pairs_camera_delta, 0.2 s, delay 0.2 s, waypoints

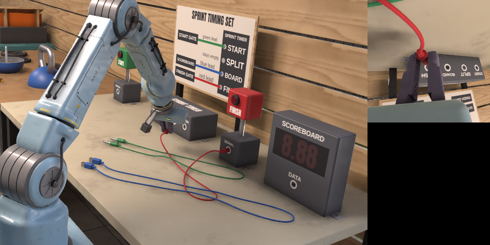R -59 20 1508, 8 71 70, -94 -17 28, 13. Base. Camera 552, 8 -95 -30

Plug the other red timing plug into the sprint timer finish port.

position x=+9 y=-2 z=+28 rotation rx=-1.8 ry=+22.4 rz=+6.5 grip=-13
